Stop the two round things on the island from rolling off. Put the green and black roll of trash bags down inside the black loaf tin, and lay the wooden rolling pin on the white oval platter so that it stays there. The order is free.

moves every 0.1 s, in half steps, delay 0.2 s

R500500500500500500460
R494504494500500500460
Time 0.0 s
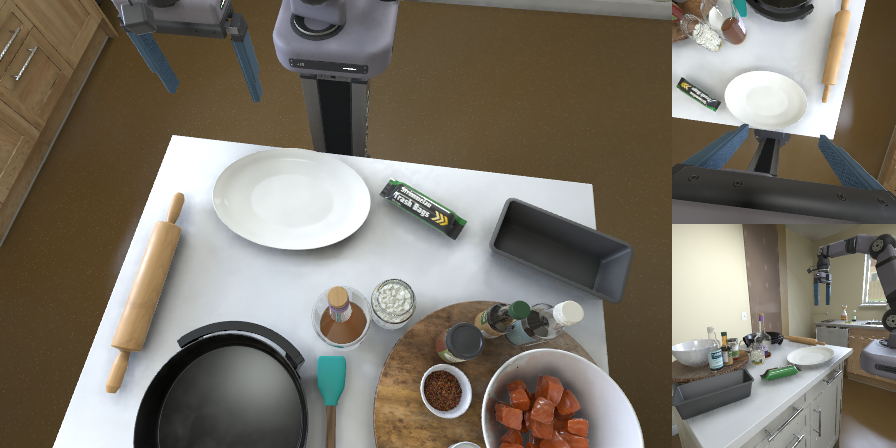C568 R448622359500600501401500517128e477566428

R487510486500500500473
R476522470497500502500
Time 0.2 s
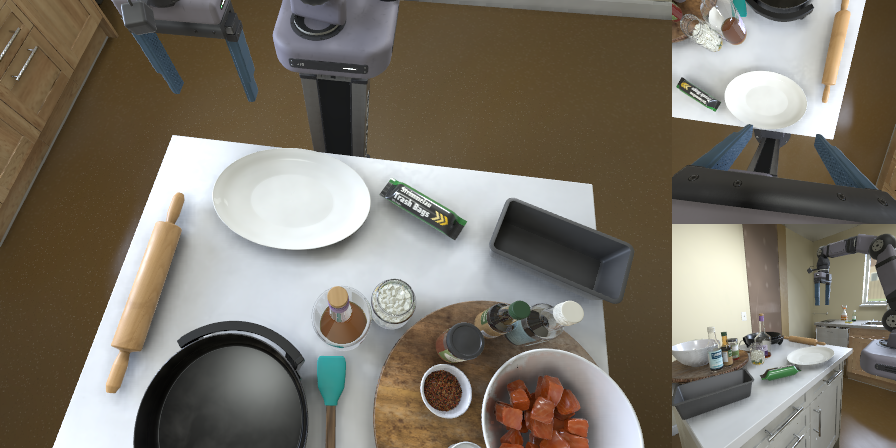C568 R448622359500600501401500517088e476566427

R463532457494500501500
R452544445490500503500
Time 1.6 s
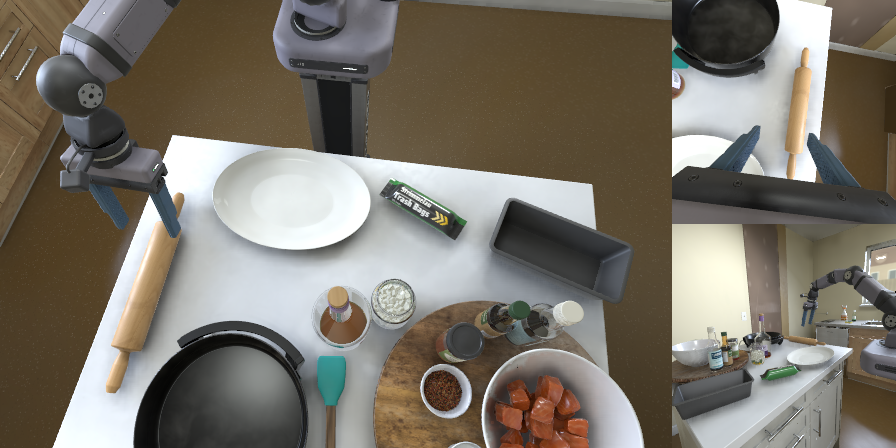C568 R407662313490595471402495517086e454590398

R451544441489500504500
R462534455490500503500
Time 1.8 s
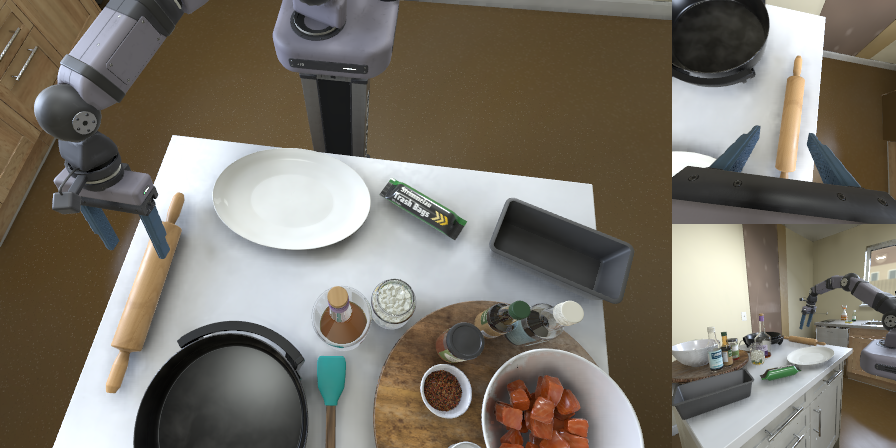C568 R401668306489593466402494517086e451598394

R474526471
R486514485
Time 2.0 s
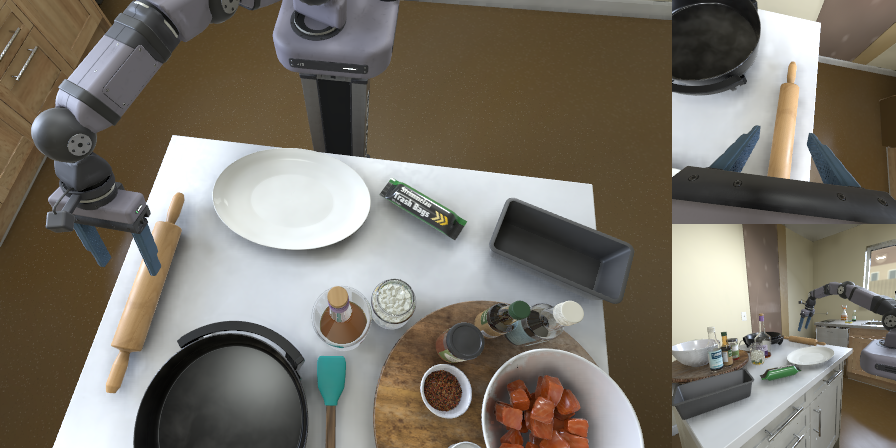C568 R397673301488592464402494517086e447606390

hold
hold
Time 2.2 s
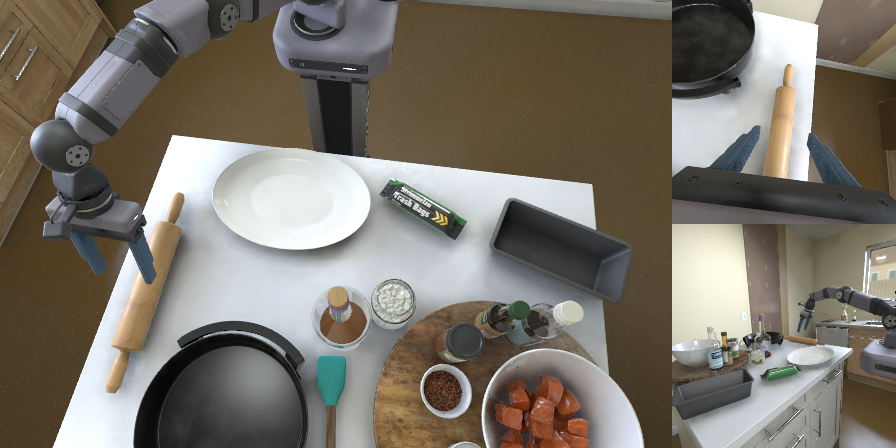C568 R395675299488592463402494517086e446610389

hold
R500522500
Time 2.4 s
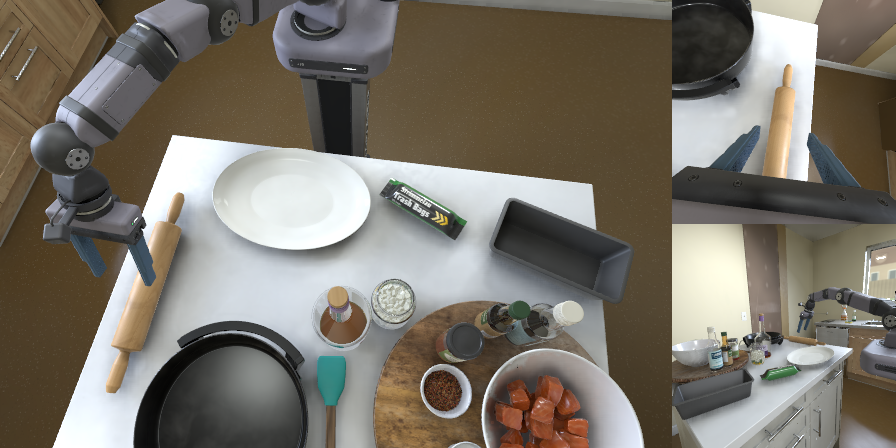C568 R395675299487592463402493517086e446610389

R500548500503500501500
R497570499
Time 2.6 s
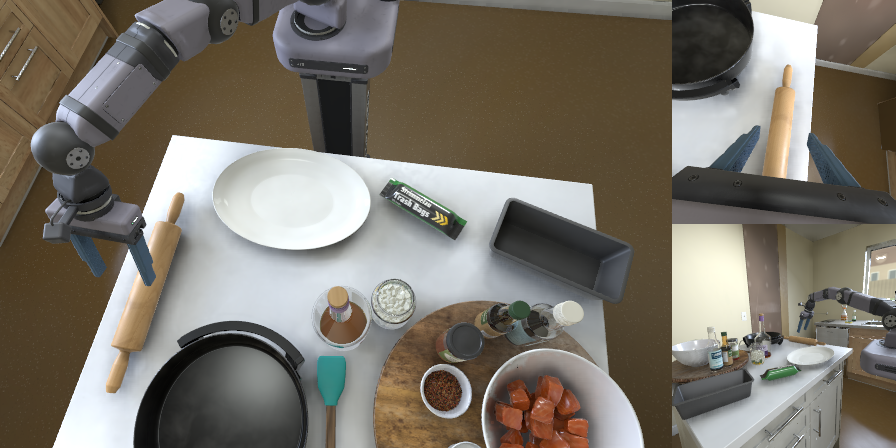C568 R395676299487592462402493517086e446610389

R497582499503498501500
R497578502504500500500
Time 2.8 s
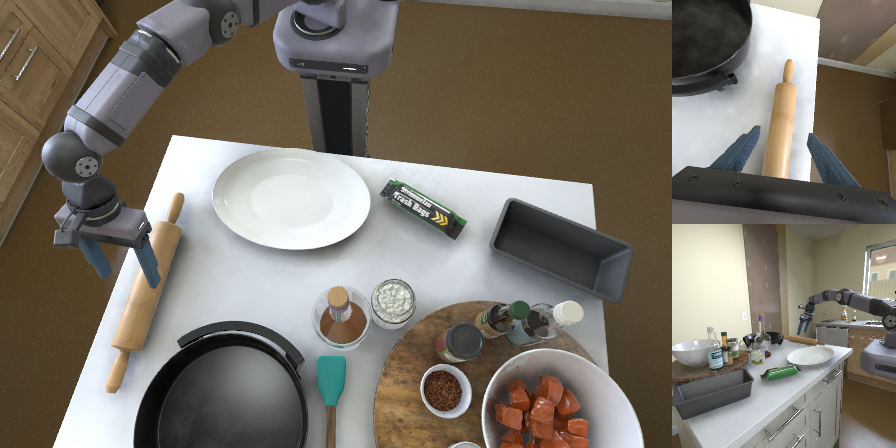C568 R395684299487592464402493517086e446612388

R498562501
R500540500
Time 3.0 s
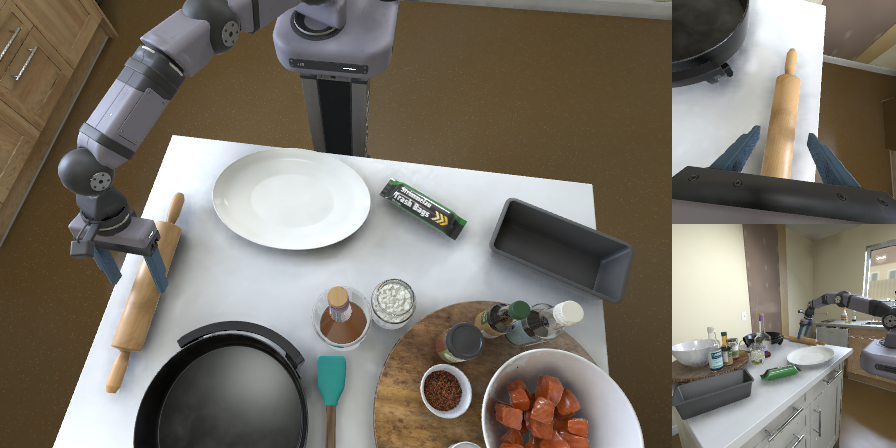C568 R394693299487593465402493517086e445617387

R500524500
R500510500
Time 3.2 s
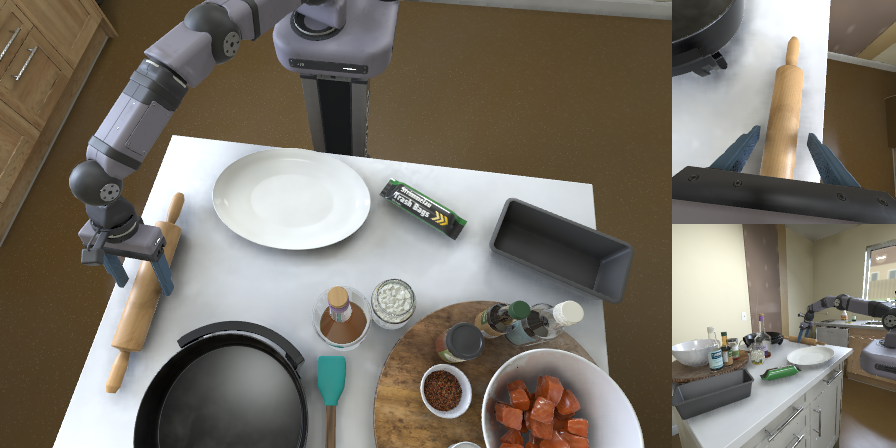C568 R394698299487593466402493517086e445619386

R500504500
hold
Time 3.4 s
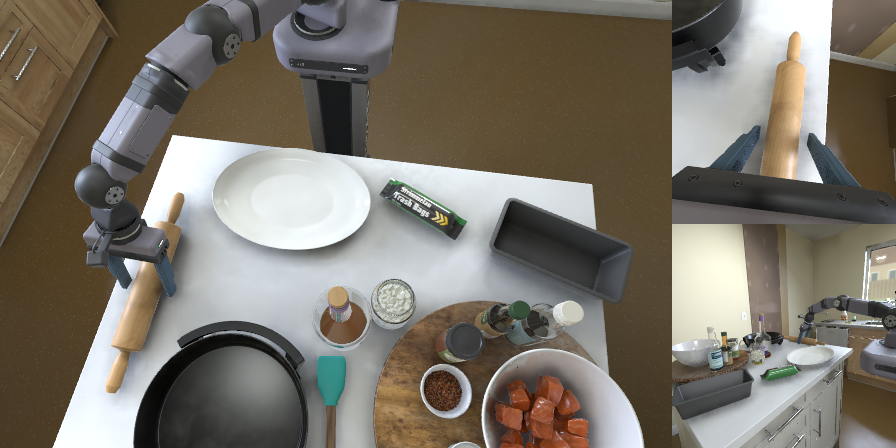C568 R394699299487593466402493517086e445619386

hold
R500500500500500500460
R500500500500500500460
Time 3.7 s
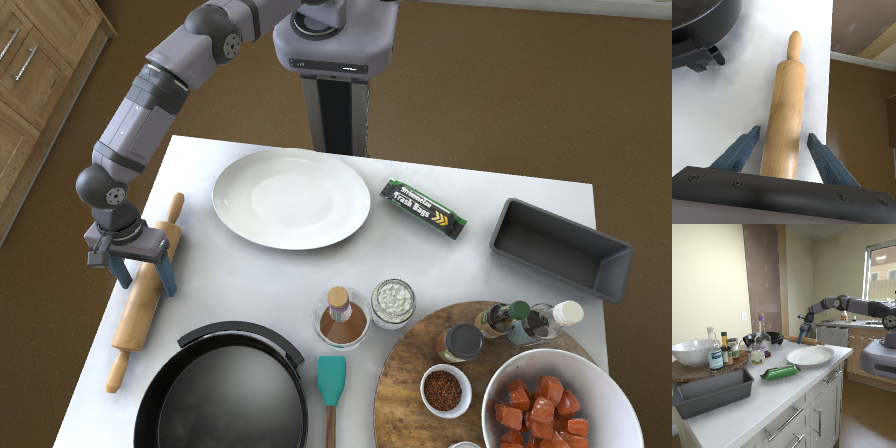C568 R394699299487593465402493517086e445619386

R500500500500500500460
R500500500500500500490
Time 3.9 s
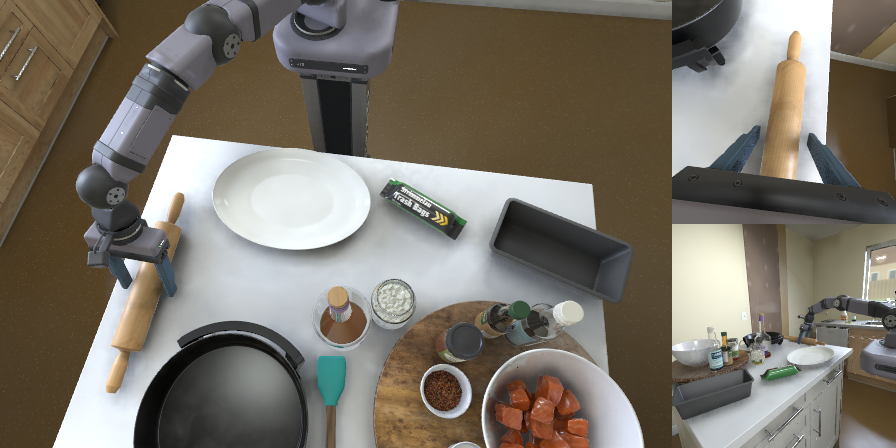C568 R395699299487593465402493517059e445619386

R500498500500500500490
R500486500500500500490
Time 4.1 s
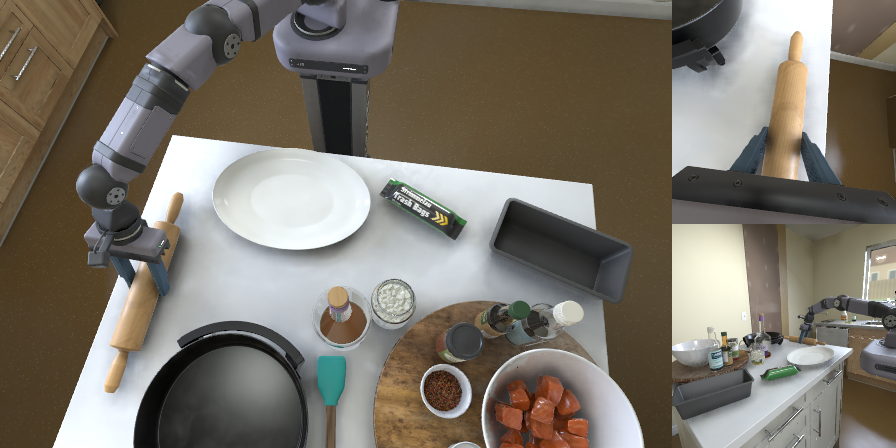C568 R394699299487593465402493517055e445619386

R500468500500498500500
R500440500500494500500
R501416506500490500500
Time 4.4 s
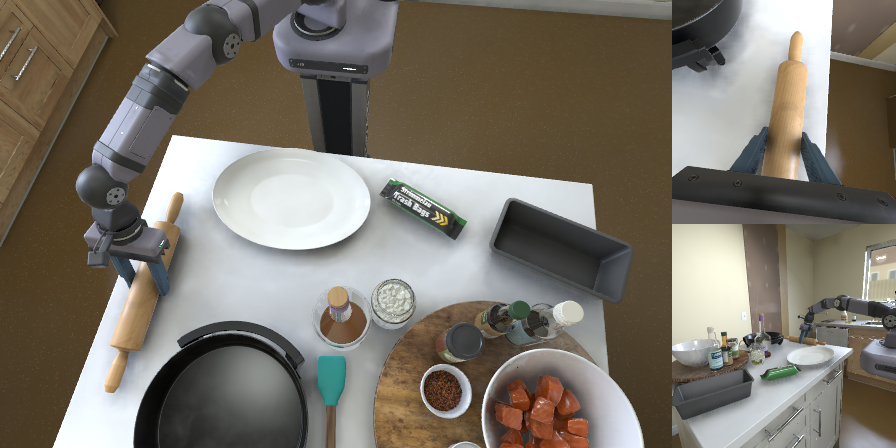C568 R395698299488593466402493517055e445618386

R505406516499480498500
R509406527499470498500
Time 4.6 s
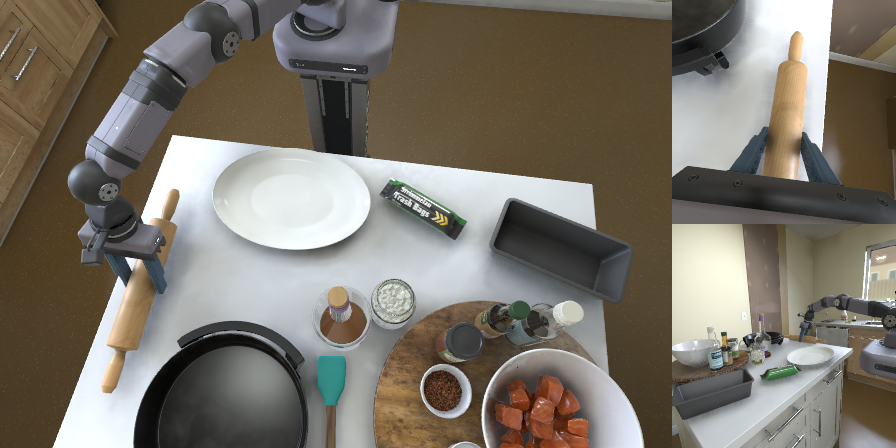C568 R395691299489593466401493514055e445616387

R514412543499464498500
R522422554499462498500
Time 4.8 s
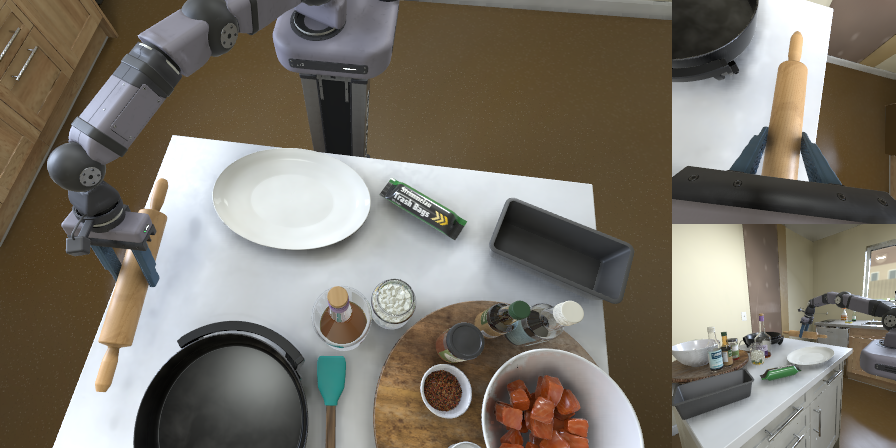C568 R395681301493593465400494504055e444611390

R533436564500464500500
R543450570502464499500
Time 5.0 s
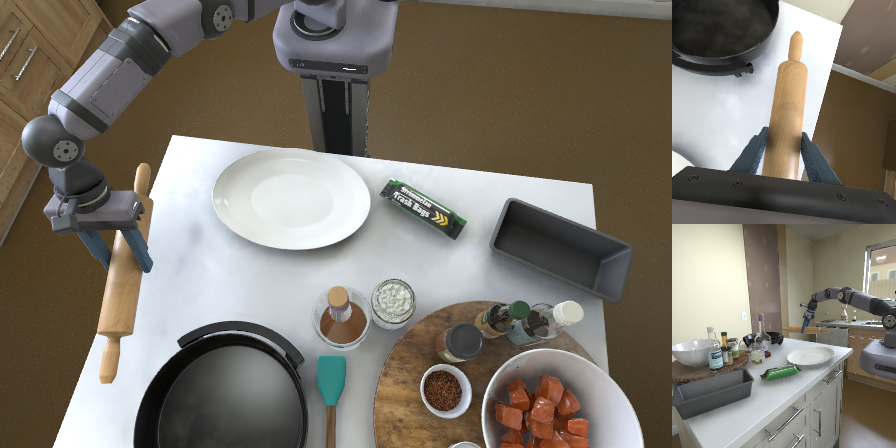C568 R397672306499593464401494490055e445602394

R552462574502464499500
R559470572502464499500
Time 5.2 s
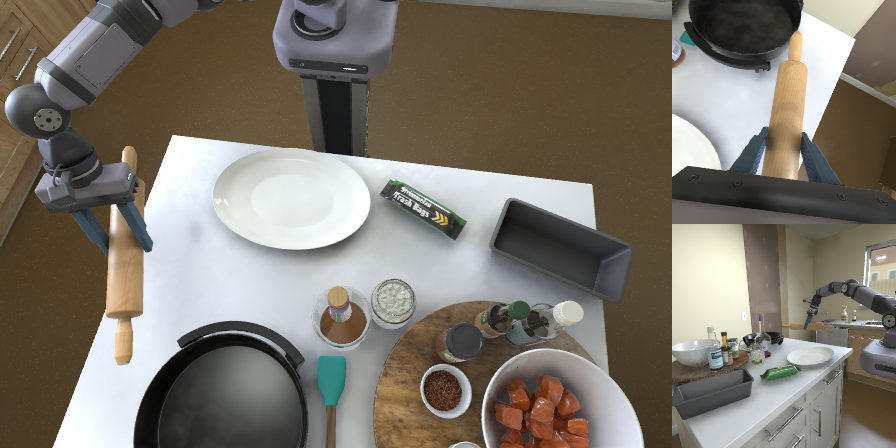C568 R401666313504593464403494476055e447593400

R567478570502462499500
R572484567503462498500
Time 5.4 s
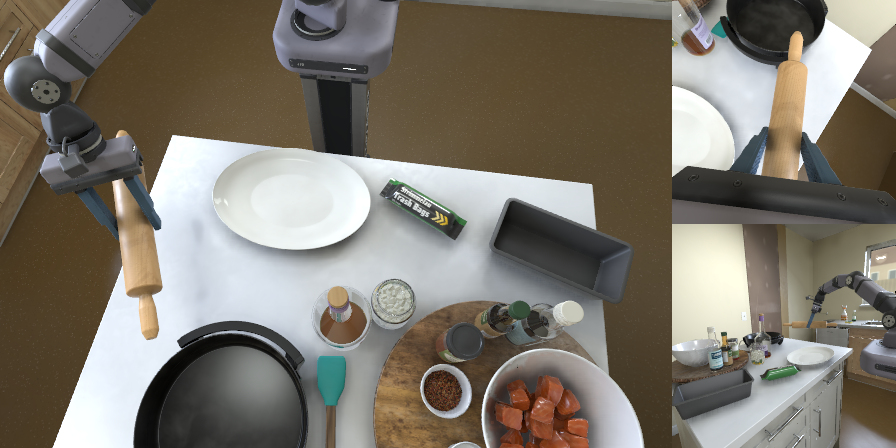C568 R407662321509593465407495462055e450585406

R576490562503464498500
R580492557501464497500
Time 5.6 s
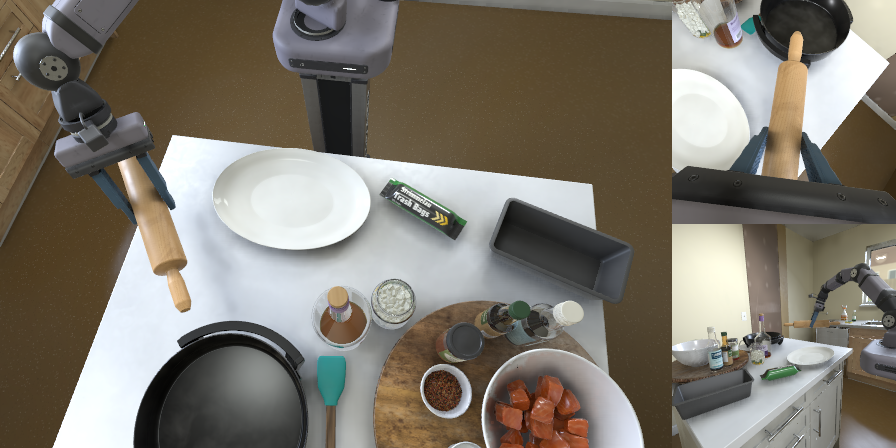C568 R415660329515593467414495449055e454580411

R582496554501462497500
R584502548503462498500
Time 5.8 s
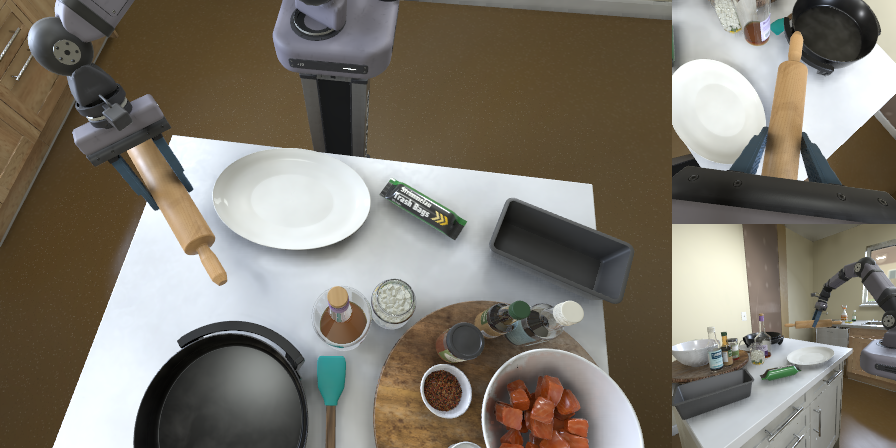C568 R424660335520593470422496438055e458575415

R587508542503462498500
R588512536502464499500
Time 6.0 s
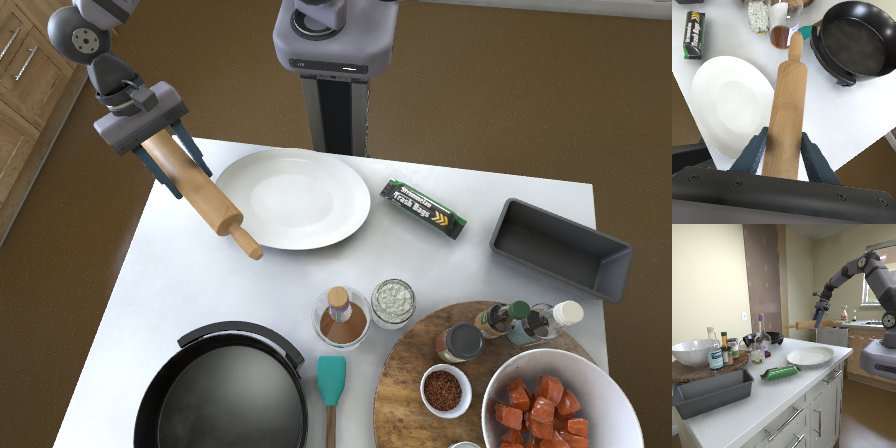C568 R433659341524593473432497427055e462572418

R590516531502464499500
R590524524502462499500
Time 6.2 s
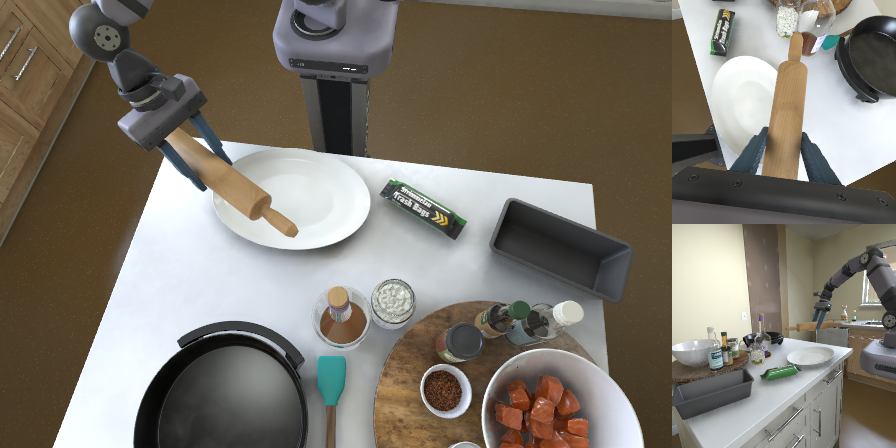C568 R442661345528593478443498418055e466570420

R582538512502462499500
R573550506502464499500
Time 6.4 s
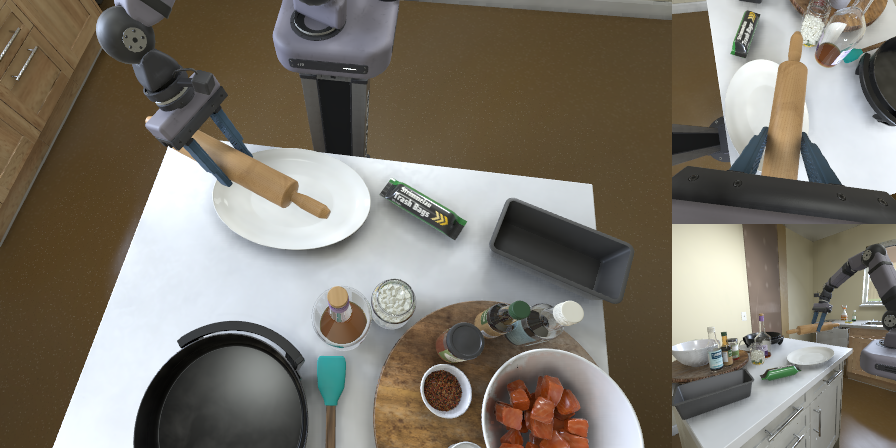C568 R453663348531593483456498410055e469569421

R554560501502472499500
R534562499502480499500
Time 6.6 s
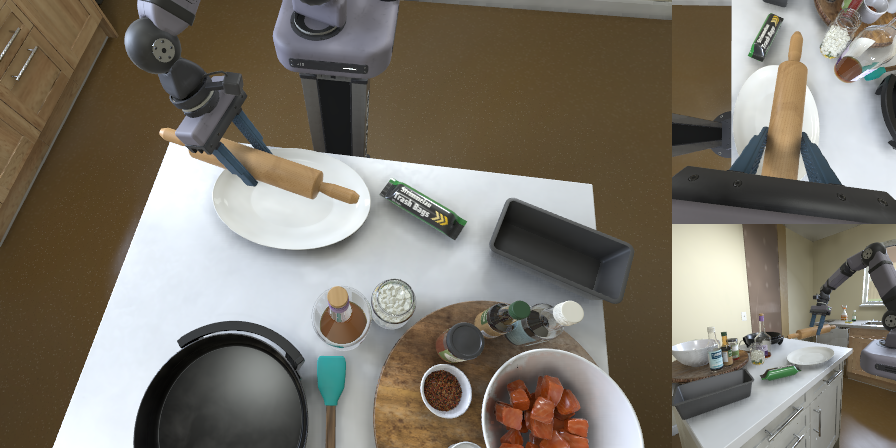C568 R461668349533594488469499405055e470570418

R515550498501486497500
R506534499
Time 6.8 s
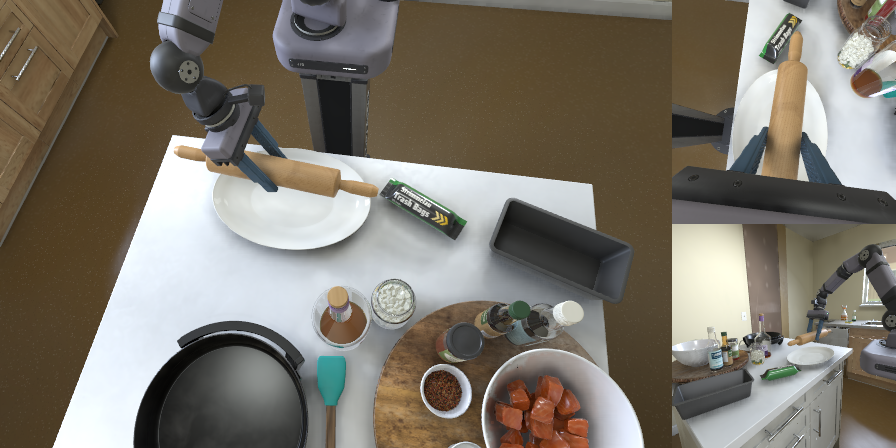C568 R467676349534594492479500402055e470572414

R500516500
hold
